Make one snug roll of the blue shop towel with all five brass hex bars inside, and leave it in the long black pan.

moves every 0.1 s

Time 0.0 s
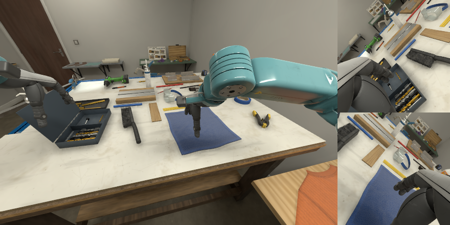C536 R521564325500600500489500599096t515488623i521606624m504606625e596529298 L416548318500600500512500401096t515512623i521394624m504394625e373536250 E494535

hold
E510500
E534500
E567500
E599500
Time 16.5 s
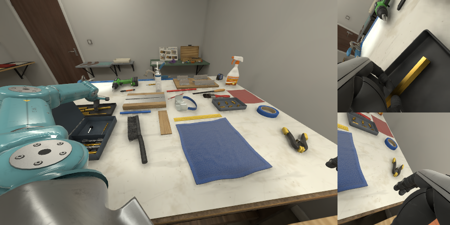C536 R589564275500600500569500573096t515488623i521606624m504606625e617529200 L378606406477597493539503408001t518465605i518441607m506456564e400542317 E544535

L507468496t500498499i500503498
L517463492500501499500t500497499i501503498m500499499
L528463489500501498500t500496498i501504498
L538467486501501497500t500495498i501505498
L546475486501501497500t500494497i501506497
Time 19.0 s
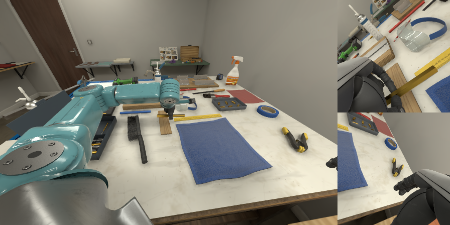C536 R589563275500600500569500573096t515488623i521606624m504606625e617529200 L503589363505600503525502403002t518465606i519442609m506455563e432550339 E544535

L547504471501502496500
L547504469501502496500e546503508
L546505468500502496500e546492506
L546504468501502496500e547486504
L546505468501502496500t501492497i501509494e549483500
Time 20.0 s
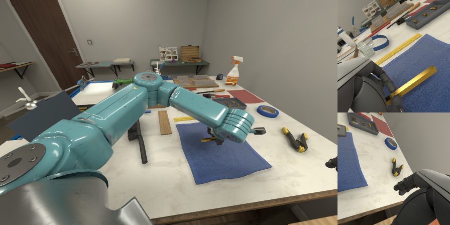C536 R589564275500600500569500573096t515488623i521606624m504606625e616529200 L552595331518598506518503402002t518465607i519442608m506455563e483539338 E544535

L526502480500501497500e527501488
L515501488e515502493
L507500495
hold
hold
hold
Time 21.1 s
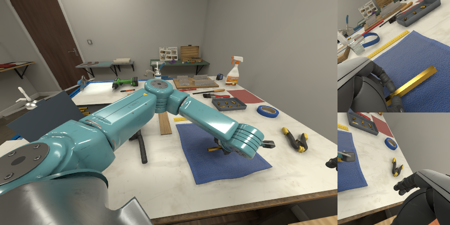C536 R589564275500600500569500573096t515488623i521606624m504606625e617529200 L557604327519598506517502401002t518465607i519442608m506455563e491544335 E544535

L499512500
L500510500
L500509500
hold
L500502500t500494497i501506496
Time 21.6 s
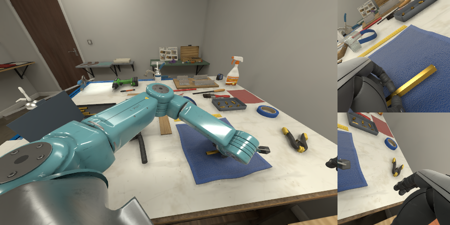C536 R589564275500600500569500573096t515488623i521606624m504606625e617529200 L557609327519598506517502401002t518465607i519442608m506455563e491547335 E544535

L500501500t500498499i500502499
Lt500501500i500499500
Lt500502500i500498500
Lt500503500i500498500
Lt500503500i500497500
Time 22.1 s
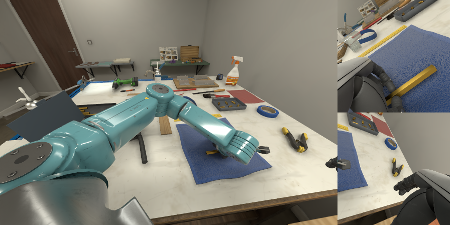C536 R589564275500600500569500573096t515488623i521606624m504606625e617529200 L557609327519598506517502401004t518467606i519440608m506455563e491547335 E544535

Lt500505501i499494500m500500502
Lt500503500m500501506
Li499497500m500502507
Lm500501507
Lt499501500m500500506
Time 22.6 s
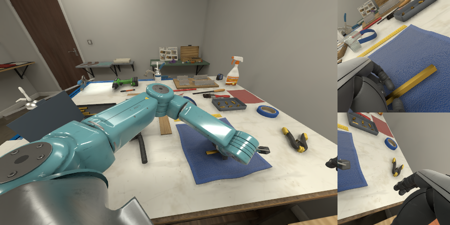C536 R589564275500600500569500573096t515488623i521606624m504606625e617529200 L557609327519598506517502401010t518471606i518435608m506457570e491547335 E544535

hold
hold
L499500499 B501499501
L498500498e500496500 B502498502
L497500497 B505497503
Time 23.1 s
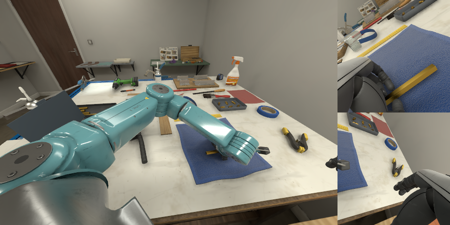C536 R589564275500600500569500573096t515488623i521606624m504606625e617529200 L557610327519598506517502401011t517471607i518435608m506457574e491547335 E544535

L495500496500501500500 B508495505
L493500496 B510493506
L493500495500502500500 B510492507
L493500493 B511492507
L492500494500501500500 B510493507
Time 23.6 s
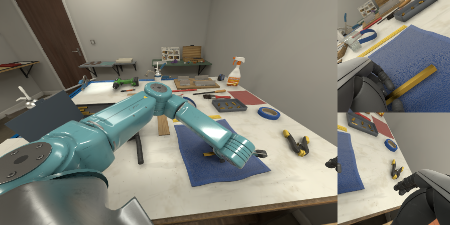C536 R589564275500600500569500573096t515488623i521606624m504606625e617529200 L554609324519598505514503401011t517471607i518435608m506457574e489547336 E544535

L494500496500501500500 B509494506
L495500497 B507495505
L496500497500501500500 B505496503
hold
L499500499
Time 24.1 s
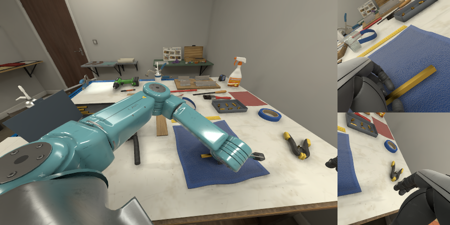C536 R589564275500600500569500573096t515488623i521606624m504606625e617529200 L551610322520598505513503401011t517471607i518435608m506457574e488547336 E544535

hold
hold
hold
L500492500
L499484501
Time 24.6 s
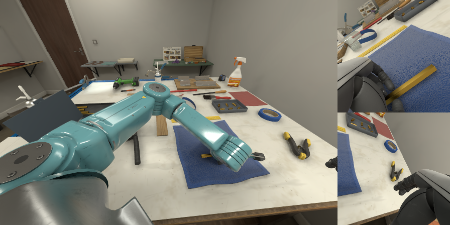C536 R589564275500600500569500573096t515488623i521606624m504606625e617529200 L551609322519598505513503401011t517471607i518435608m506457574e488547336 E544535

L496477504
L490476508500499501500t500503500i499497500
L479481515500498503500t499508500i499492500
L467488523500496504500t498513501i498487500e468489511
L459492529500496505500t497515508i498484509e459490512
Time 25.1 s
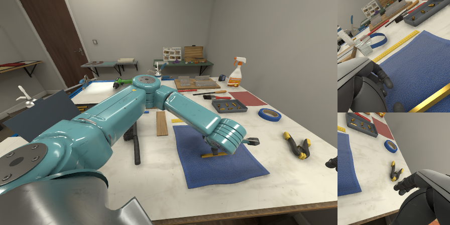C536 R589564275500600500569500573096t515488623i521606624m504606625e617529200 L544599327517598505515503401019t517477607i517430608m506457574e479541340 E544535

L456494532500496505500t498515514i498484515e455492510
L455494532500495505500t500510513e454494507
L455494532500495505500i500496506e452494504
L455494532500495505500
L455494532500495506500
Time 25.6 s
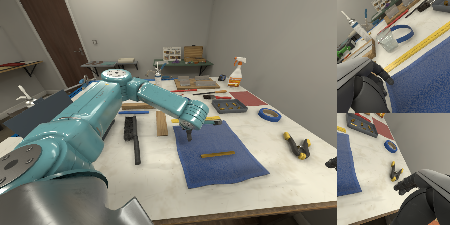C536 R589564275500600500569500573096t515488623i521606624m504606625e617529200 L520595344508599506523504403045t515494622i515411623m506457574e453538343 E544535

L455494532500496506500t500502500
L455494532501496505500
L454494531501495505500
L453494529500495505500
L453495528500495505500e463500486
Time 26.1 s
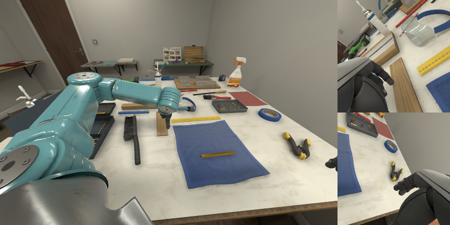C536 R589564275500600500569500573096t515488623i521606624m504606625e617529200 L493592361497600506531507405047t515495622i515411623m506457574e429539338 E544535

L452495527501495506500
L452496526501495506500
L451496525500495506500
L450497524500495505500
L449497523501495505500
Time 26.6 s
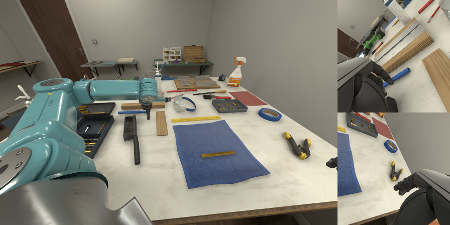C536 R589563275500600500569500573096t515488623i521606624m504606625e617529200 L467589375487599505538510408047t515495622i515411623m506457574e412541328 E544535

L448498521501495506500
L448498519500495506500
L448498518500495506500
L447499517501495505500
L446500515501495505500
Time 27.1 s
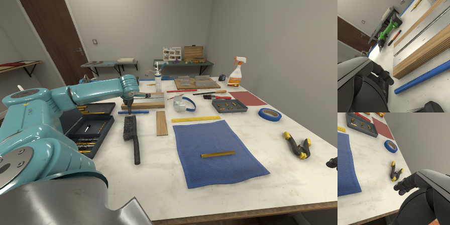C536 R589563275500600500569500573096t515488623i521606624m504606625e617529200 L438588385477597504545514412047t515495622i515411623m506457574e400545318 E544535

L446500513500495506500
L447500512500495506500
Re499500500 L446500513501495506500e489506486
L446500513501495506500
L446501513500496505500
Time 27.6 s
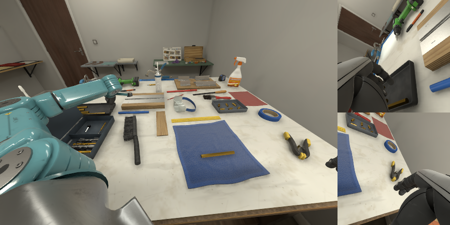C536 R589564275500600500569500573096t515488623i521606624m504606625e617529200 L409589392467595502552519417047t515495622i515411623m506457574e394548310 E544535

L447503514500496505500
L447504515501496505500
L450507517501496504500
L455510517501497504500
L466510515e505501506
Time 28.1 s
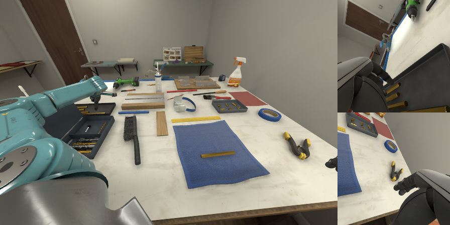C536 R589564275500600500569500573096t515488623i521606624m504606625e617529200 L382592399460592499556523420047t515495622i515411623m506457574e394548310 E544535

L477507511500499502500e505503505
L489503506e503501504
hold
hold
hold
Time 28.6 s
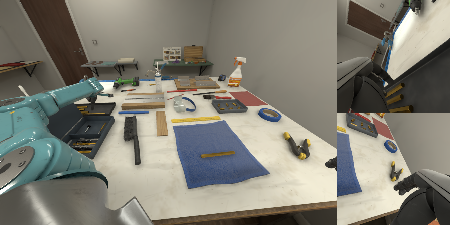C536 R589564275500600500569500573096t515488623i521606624m504606625e617529200 L375594402459591498556524421047t515495622i515411623m506457574e395548311 E544535

L493507500
L486513500
L486515499
L490513500
L495511500
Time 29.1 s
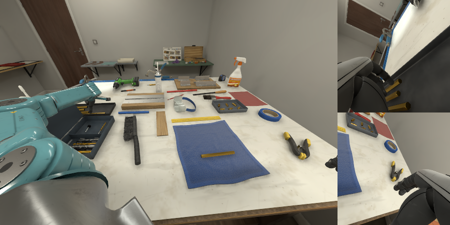C536 R589564275500600500569500573096t515488623i521606624m504606625e617529200 L370600402459591498556524421047t515495622i515411623m506457574e395548311 E544535

L498509501
L500507503
L500504506
L499504508t501500501
L499503509501501500500
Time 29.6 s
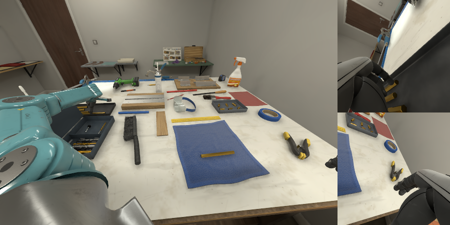C536 R589564275500600500569500573096t515488623i521606624m504606625e617529200 L369602404459591498556524421047t512496622i515411623m506457574e397548314 E544535

L499499506t503499500
L499496503501500500500
L500496498t504499500
L501496493t502499500
L501500491t500499500
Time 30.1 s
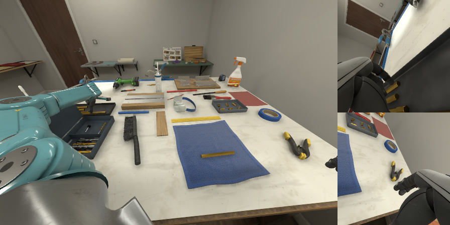C536 R589564275500600500569500573096t515488623i521606624m504606625e617529200 L370600403459591499556524421046t515495622i515411623m506457574e396548313 E544535

L500504493t499500500
L500507498
L500507502
L500505507
L499502511
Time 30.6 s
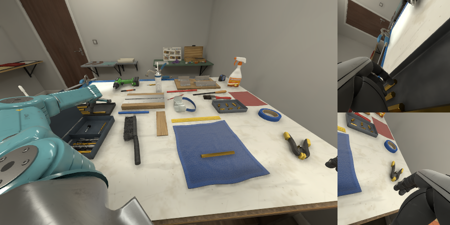C536 R589564275500600500569500573096t515488623i521606624m504606625e617529200 L370603403459591499556524421046t514495622i515411623m506457574e396548313 E544535

L499501513t499500500
L499501514
L499501513
L499500512
L499500508
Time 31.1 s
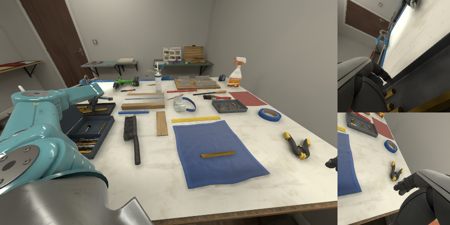C536 R589564275500600500569500573096t515488623i521606624m504606625e617529200 L369603411459591499556524421047t512495622i515411623m506457574e402546320 E544535

L500499503
L500492499
L500485497500500500500t503500501i500503496
L501487495498501499500i501508487
L501492494497503498500i501511485
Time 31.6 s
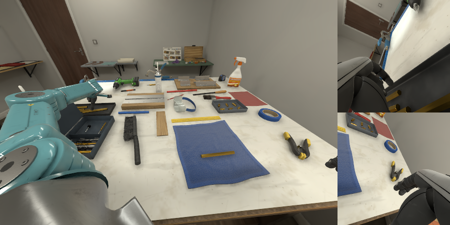C536 R589564275500600500569500573096t515488623i521606624m504606625e617529200 L369598409460592498555522420043t515496623i515419615m506457574e401546319 E544535

L502498495496504497500t501500500i502510489
L502502494495504496500i501510496
L503504494495504495500i501510499
L502504494495504495500t500497499i500501500
L502504494495504496500t500490496i500502499m500500499
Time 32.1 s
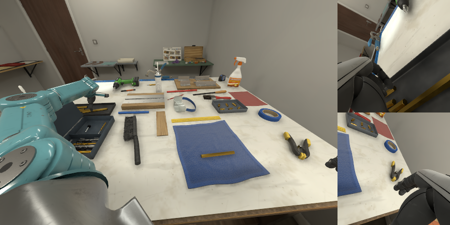C536 R589564275500600500569500573096t515488623i521606624m504606625e617529200 L371599406467594493550511414036t515494623i517430608m506457574e399547316 E544535

L503504494495504496500t500496494i501504500m500500501
L503504495495504496500t500493486
L501503496496503497500t501491487m500500501
L500501497498502498500t501490490i500501500
L500500499t501491496
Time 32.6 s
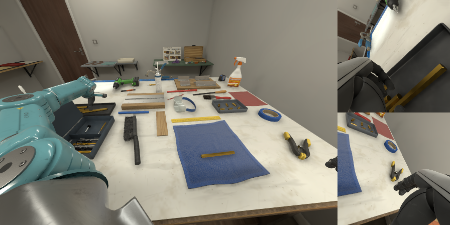C536 R589564275500600500569500573096t515488623i521606624m504606625e617529200 L372601404471595488546503411020t516481608i518435608m506457574e398547315 E544535

Lt501491499
Lt500500499i500502499
Lt500498499i501505498m500500497
Lt500498500i499500500m499500500
Li499498501m500500501
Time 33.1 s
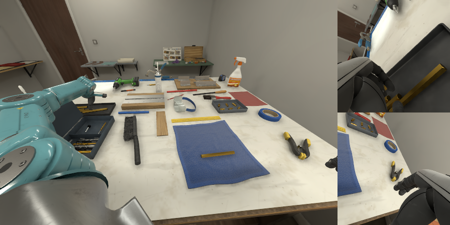C536 R589564275500600500569500573096t515488623i521606624m504606625e617529200 L372601404471595488546503411012t517474606i518438606m506457573e398547315 E544535

Lt501500500i499498501
L500501500t501498500i500499500
L501504500499503501500t500498500
L501507500499506501500t500498500
L501509500499508501500e498505496
